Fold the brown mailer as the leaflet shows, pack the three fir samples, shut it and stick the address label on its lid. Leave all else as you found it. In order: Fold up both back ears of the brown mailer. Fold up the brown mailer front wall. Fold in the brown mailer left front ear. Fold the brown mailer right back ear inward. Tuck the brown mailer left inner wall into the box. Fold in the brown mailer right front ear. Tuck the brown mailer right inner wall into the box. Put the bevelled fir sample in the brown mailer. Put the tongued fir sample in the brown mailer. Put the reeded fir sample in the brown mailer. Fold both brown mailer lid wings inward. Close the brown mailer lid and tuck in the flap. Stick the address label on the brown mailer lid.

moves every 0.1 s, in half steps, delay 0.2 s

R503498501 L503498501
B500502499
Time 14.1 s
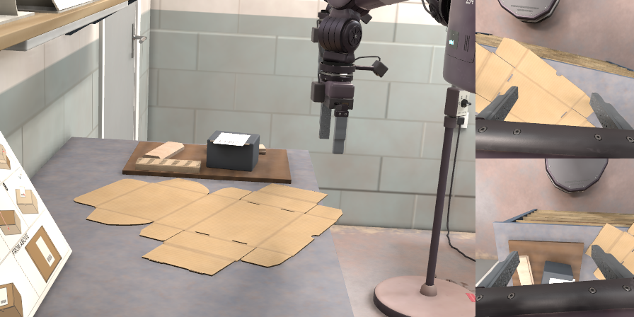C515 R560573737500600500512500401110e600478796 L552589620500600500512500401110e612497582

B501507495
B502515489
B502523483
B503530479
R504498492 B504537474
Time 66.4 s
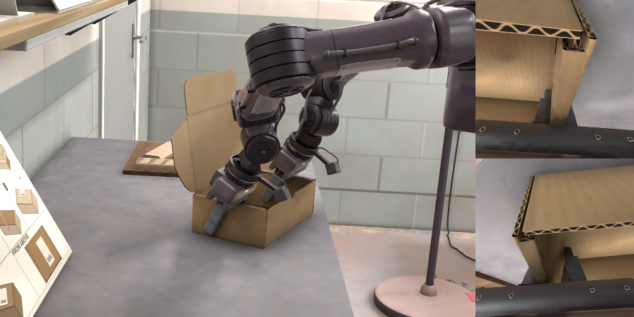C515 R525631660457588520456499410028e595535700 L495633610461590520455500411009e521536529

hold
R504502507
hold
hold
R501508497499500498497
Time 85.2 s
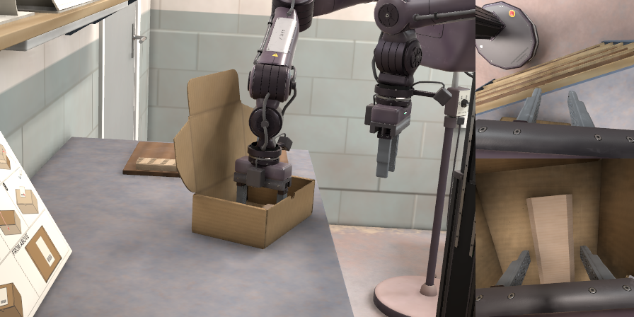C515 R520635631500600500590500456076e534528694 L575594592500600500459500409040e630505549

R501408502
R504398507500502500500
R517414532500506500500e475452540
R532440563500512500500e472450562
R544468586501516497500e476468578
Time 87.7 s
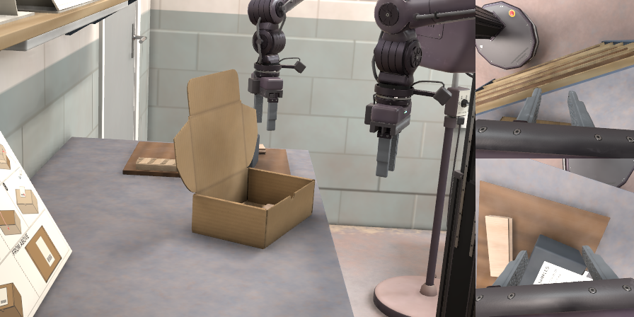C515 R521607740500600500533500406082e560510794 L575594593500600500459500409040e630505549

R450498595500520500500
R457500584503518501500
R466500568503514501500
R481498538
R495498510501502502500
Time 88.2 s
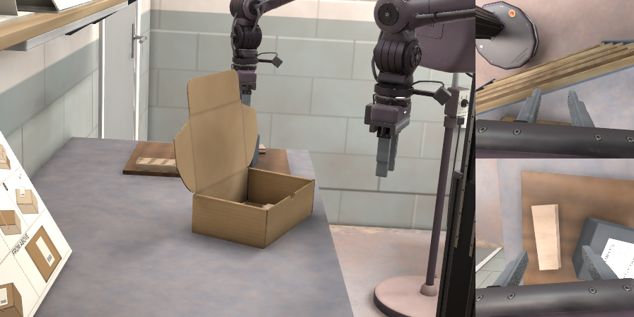C515 R506608767500600500515500401082e567510798 L575594593500600500459500409040e630505549

hold
hold
R503532497
R501568496
R501588496e455506479
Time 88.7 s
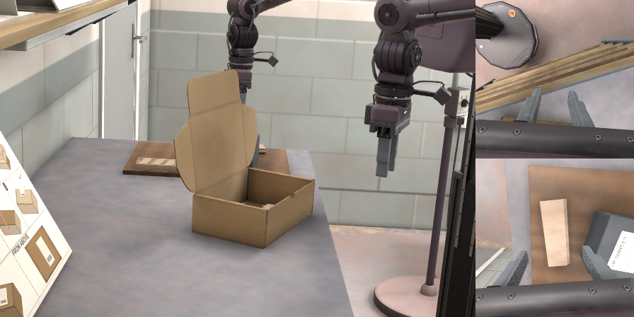C515 R505610768500600500514500401082e566511798 L575594593500600500459500409040e630505549

R501590496e449506475
R501574497e460512475
R502548499e473514484
R506524498500500500500e486510490
hold
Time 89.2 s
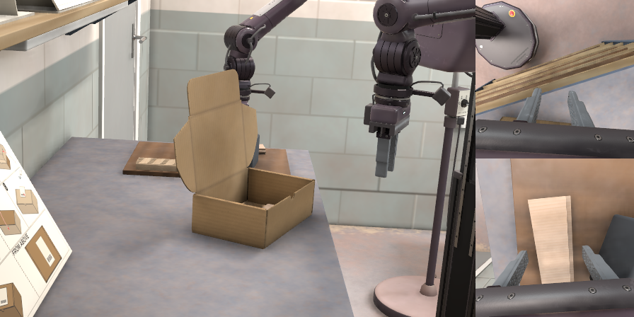C515 R505630767500600500514500401082e557512793 L574594593500600500459500409040e630505549

hold
R502498499500500500493
hold
hold
hold
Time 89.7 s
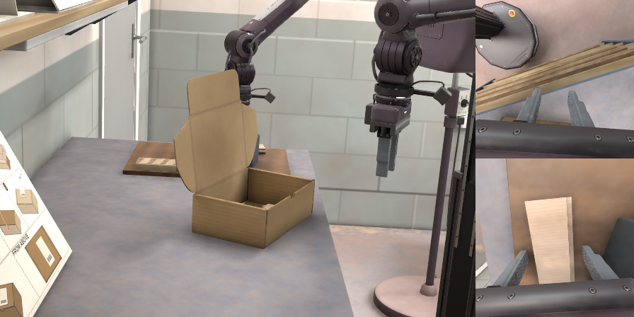C515 R505632767500600500514500401082e556514792 L575594593500600500459500409040e630506549

hold
R503498501500500500493
hold
R502498499501500502493
hold
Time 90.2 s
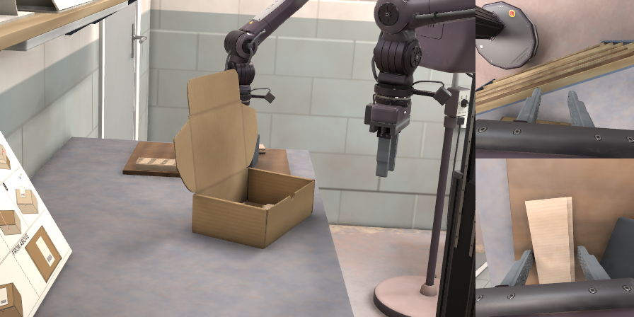C515 R505632767501600500514500401068e556514792 L575594593500600500459500409040e630506549

R502498499500500500493
hold
R504498499500500500493
hold
R502498499500500500493
R502498499500500500504
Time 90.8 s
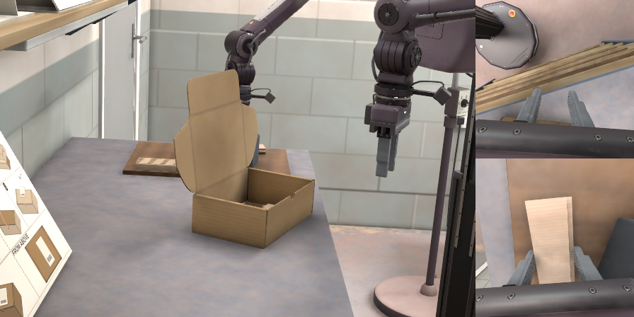C515 R505632767500600500514500401055e556514792 L575594593500600500459500409040e630506549

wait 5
R502468499
R502436499500498500500
R502412499500490500500
R506402494500482500500
R520414470500478500500
R532436445500476500500
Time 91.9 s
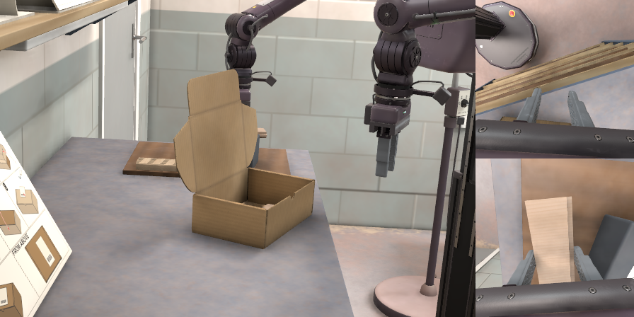C515 R505615767500600500521500402055e564511797 L575594593500600500459500409040e630506549

R543466422499476498500
R552488409499476498500
R556498403500478500500
R556498403500478500500
R555498406500478500500
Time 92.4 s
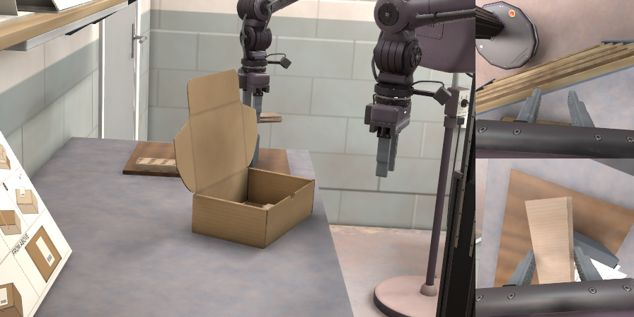C515 R515607749500600500540500408055e565510797 L575594592500600500459500409040e630506549

R555500406500480500500e440496465
R555500406500480500500e433494457
R554498404500478500500e426498445
R557498405499478498500e426504436
R555498406497478499500e428506425
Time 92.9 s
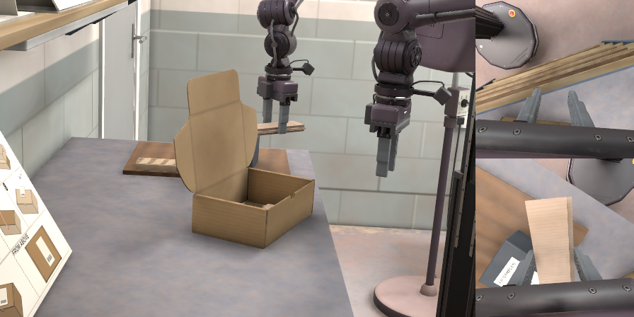C515 R530607723499600501558501418055e551510789 L575594592500600500459500409040e630505549

R552498404498478501500e427504409
R548498404500478500500
R535500397499478498500
R517500395499478498500e447490374
R495498396498476501500e460478382
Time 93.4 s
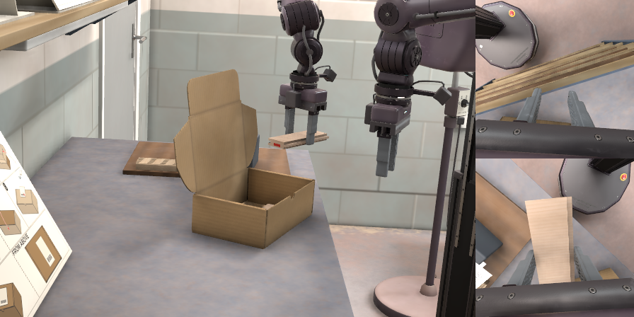C515 R544607696500600501574501432055e531511766 L575594592500600500459500409040e630505549

R474498399498476501500e475490394 Le497502499
R465500402498478501500e488500403
R457500405498480501500
R454500406498484501500
R452498407500490500500
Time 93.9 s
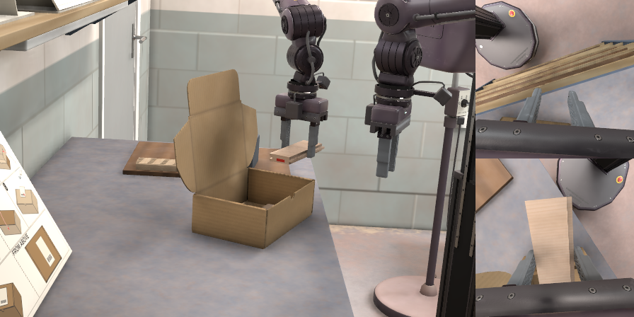C515 R539607667500600501586500450055e522510735 L575594592500600500459500409040e630506549

R450500407
R450500409
R451506411e522506410
R456518420e528510413 Le495496497
R470544449
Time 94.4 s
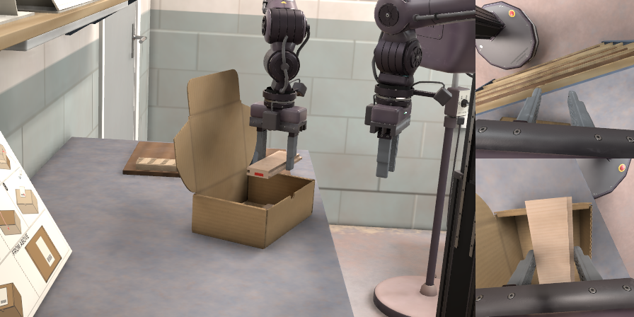C515 R525608641501600501589500455055e524511711 L575594592500600500459500409040e630506549

R487570479
R496580499
R499570504
R502554506
R503534503499500503500
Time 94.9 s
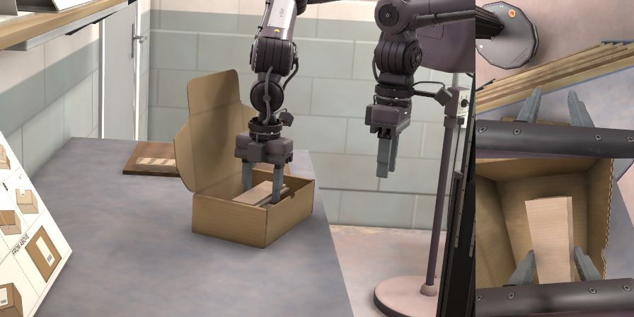C515 R520624631501600501589500455055e531519696 L575594592500600500459500409040e630505549

R503516503
R501504504
hold
hold
hold
hold
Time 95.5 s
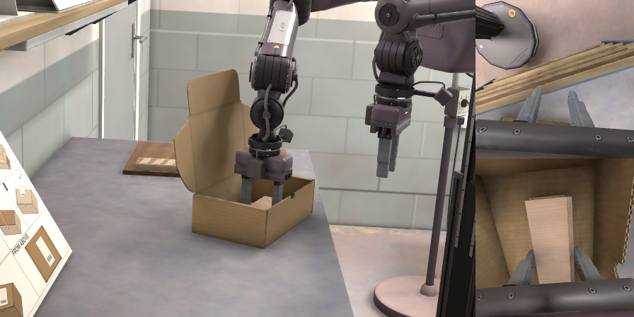C515 R520630631500600500589500455055e532525694 L575594592500600500459500409040e630505549

R501498504500500500521
hold
hold
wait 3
R503482503
R501454504
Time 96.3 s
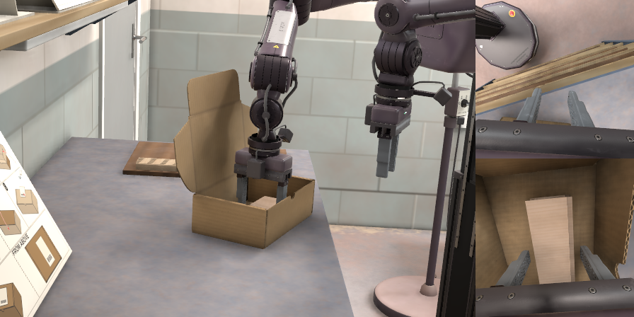C515 R520630631500600500589500455076e532525694 L575594592500600500459500409040e630505549

R501426504
R504406505
R513414525500504500500
R531444559500512500500e474462561
R543474585499518498500e474464572
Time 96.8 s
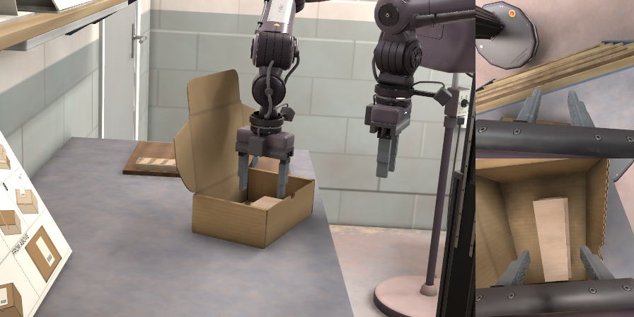C515 R520616631499600500589501455076e529517698 L575594592500600500459500409040e630505549

R548490598499522498500
R550496599500522500500
R552498598502520499500
R551496595501520497500
R549498595501520497500e500502582
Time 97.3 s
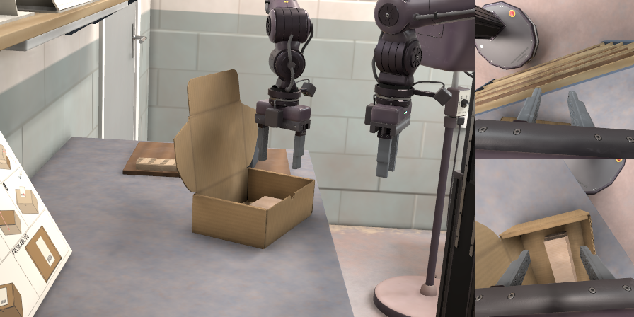C515 R530608652499600500581501441076e523510720 L575594592500600500459500409040e630505549

R550498597500520500500e506498580
R550496597500522500500e511498583
R538496601502522499500e517500589
R521498605502524499500e528498600
R491500600500524500500e541498609
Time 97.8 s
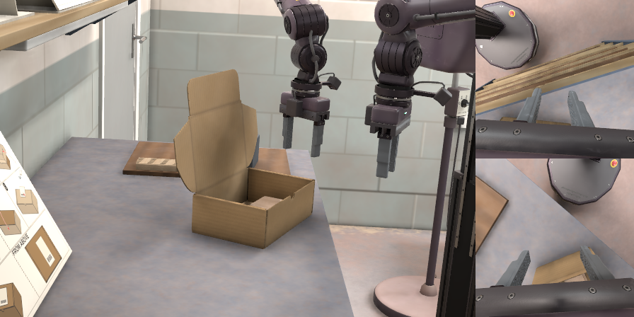C515 R544607678499600500568500426076e523510743 L575594592500600500459500409040e630505549

R459498590500524500500e548492604
R436498579500522500500e548490587
R420500569500522500500
R412500557502522499506
R406498546502520499500
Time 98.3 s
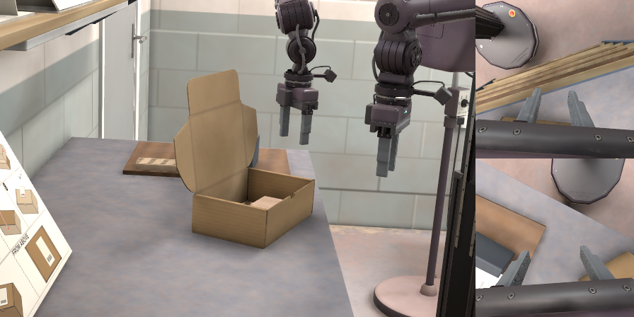C515 R538607704499600500550500413076e535509771 L575594592500600500459500409040e630505549

R403498537500520500500
R401500525500522500500
R398500517500522500500e478494472
R398500511501520502500e470490462
R397498507501520502500
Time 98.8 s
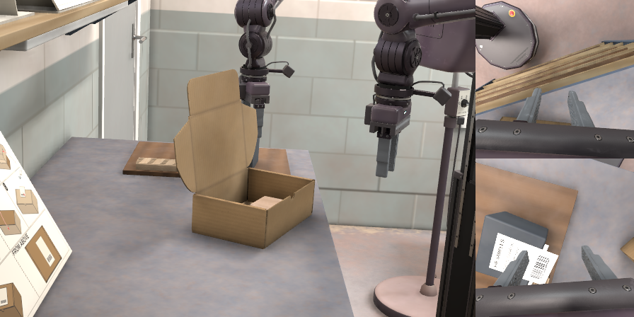C515 R511607715501600500531500405082e539508777 L575594592500600500459500409040e630505549

R396498505501520502500
R396498505501520502500
R397500507501520502500
R405500507501520502500
R420498506501516502500
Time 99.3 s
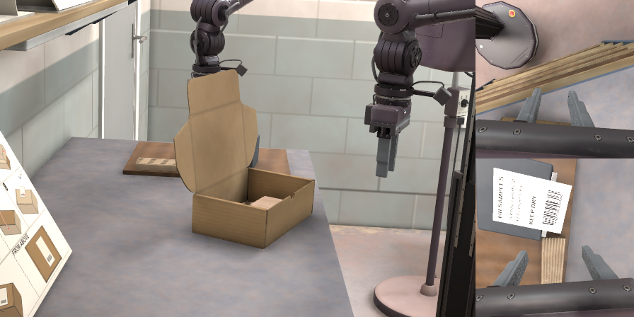C515 R482607717501600500512500401082e531508764 L575594592500600500459500409040e630505549

R446496503501512502500
R480498503
R499498503
hold
hold
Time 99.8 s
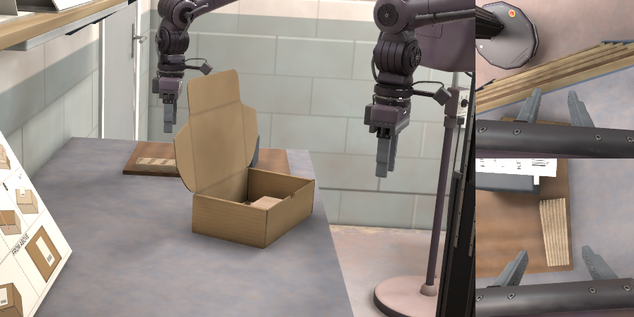C515 R463607718501600501499501400082e525511750 L575594592500600500459500409040e630505549

hold
hold
R501500502
hold
hold
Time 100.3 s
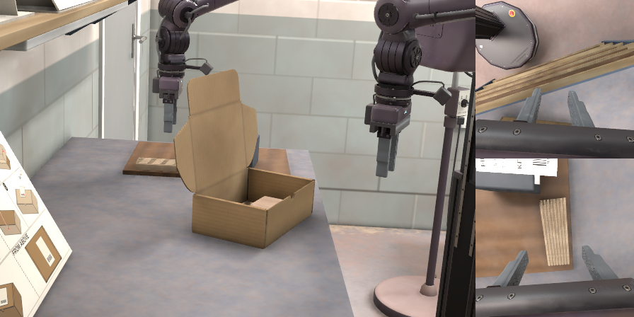C515 R463607718500600501499501400082e525511750 L575594592500600500459500409040e630505549

hold
R504532501
R506568498498498501500e494534475
R506590498e492546463
R502590499
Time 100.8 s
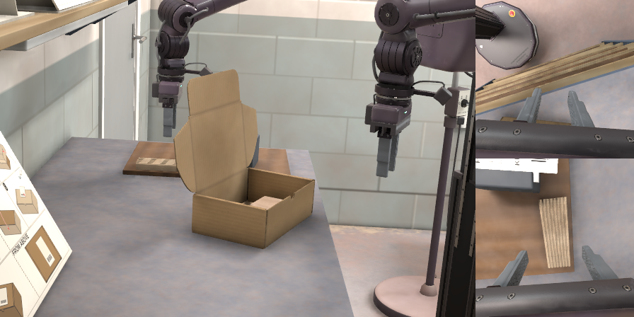C515 R464615718500600500500500400082e525514748 L575594592500600500459500409040e631505549

R504574501
R504552501
R504524501
hold
hold
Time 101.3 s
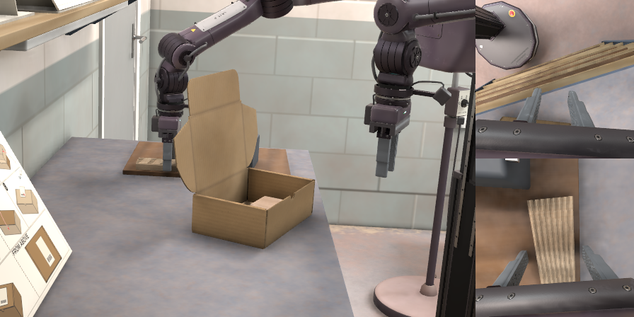C515 R464632718500600500500500400082e525524742 L575594592500600500459500409040e631505549

R503498501500498500493
hold
hold
hold
R504498501500500500493
